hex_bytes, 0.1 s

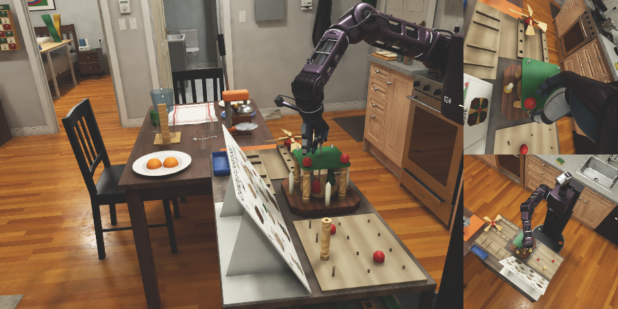R 193 425 964, -14 97 -21, 52 26 82, 33, tips 13 17 104, 20 63 105, 5 62 105, -8 34 56, -18 33 50. Base. Camera 617, -2 40 91, 100 5 0

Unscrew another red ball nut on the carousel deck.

801819858800800800960800800800800800800800800800800800800800800800800800800
